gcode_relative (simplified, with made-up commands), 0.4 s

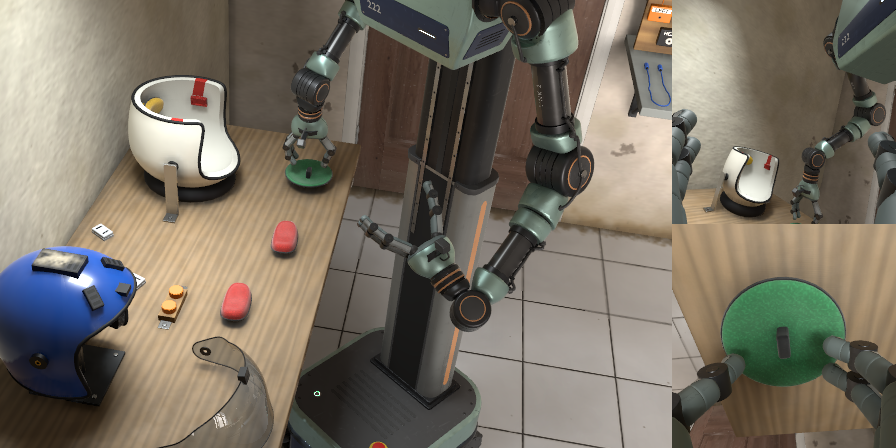R 9 -352 74, -13 -10 -99, 58 -82 0, 60, tips 0 -39 145, 12 38 146, -12 38 146. L 251 156 345, -3 -88 47, -97 14 21, 126, tips 0 75 145, 12 -74 147, -12 -74 147. Base. Camera 1266 989 1321, -56 -55 -62, -73 68 7

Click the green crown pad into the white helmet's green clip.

T1 G91 G1 X-1.2 Y-0.8 Z-11.9 A-0.2 B0.0 C1.4 S46.9
T1 M100 (thumb) 0.0 5.5 0.1
T1 M100 (index) 0.0 -6.3 0.1
T1 M100 (middle) 0.0 -6.3 0.1
